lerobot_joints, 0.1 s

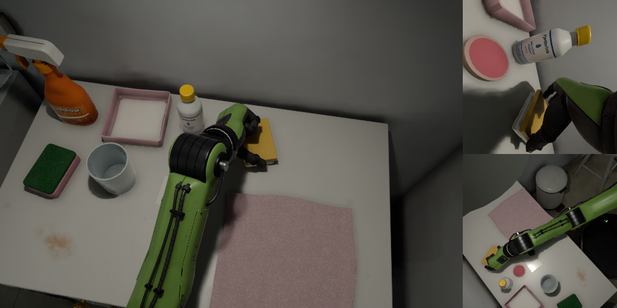R joints 48 17 68 -66 -39, 729 -383 30, 20 -60 -77, 95 31 1, 62, tips 12 -6 124, 15 98 125, 7 45 63, -10 43 56. Torso joints 494. Camera 363 -402 677, 45 8 -89, 17 -99 -1
{"j1.pos": 47.6, "j2.pos": 17.2, "j3.pos": 68.1, "j4.pos": -65.6, "j5.pos": -38.9, "grip.pos": 65, "thumb_x.pos": 11.5, "thumb_y.pos": -5.7, "thumb_z.pos": 123.6, "index_x.pos": 15.1, "index_y.pos": 98.2, "index_z.pos": 125.0, "middle_x.pos": 6.7, "middle_y.pos": 44.5, "middle_z.pos": 63.0, "ring_x.pos": -9.9, "ring_y.pos": 43.4, "ring_z.pos": 55.9, "t1.pos": 493.7}

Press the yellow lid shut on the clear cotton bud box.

{"j1.pos": 47.5, "j2.pos": 17.2, "j3.pos": 68.1, "j4.pos": -65.4, "j5.pos": -38.8, "grip.pos": 66, "thumb_x.pos": 11.5, "thumb_y.pos": -7.7, "thumb_z.pos": 123.6, "index_x.pos": 14.1, "index_y.pos": 100.2, "index_z.pos": 125.0, "middle_x.pos": 6.7, "middle_y.pos": 44.5, "middle_z.pos": 62.9, "ring_x.pos": -9.8, "ring_y.pos": 43.0, "ring_z.pos": 55.9, "t1.pos": 493.6}
